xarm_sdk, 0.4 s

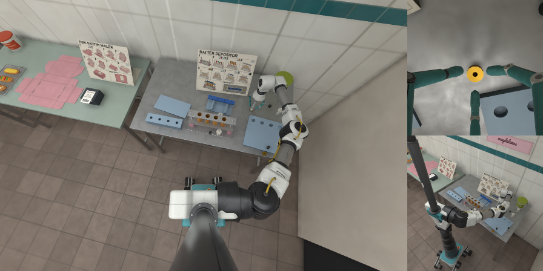R 671 -376 38, 0 0 -100, -87 -49 0, 42, tips 0 -28 200, 23 13 200, -23 14 200. Base. Head 0 69. Camera 38 -10 1095, 36 0 -93, 0 -100 -1
arm.set_servo_cartesian([670.8, -375.5, 38.3, 179.9, 0.1, -60.5])
arm.set_gripper_position(202)
arm.move_thumb(0.0, -27.7, 199.8)
arm.move_index(23.4, 13.4, 199.8)
arm.move_middle(-23.2, 13.5, 199.8)
base.move(0.0, 0.0, 0.0)
head.move(0.0, 68.6)

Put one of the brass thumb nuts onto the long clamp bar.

arm.set_servo_cartesian([671.7, -374.9, 16.1, 180.0, 0.1, -60.5])
arm.set_gripper_position(203)
arm.move_index(23.7, 13.5, 199.9)
arm.move_middle(-23.5, 13.6, 199.9)
base.move(-0.1, 0.1, 0.0)
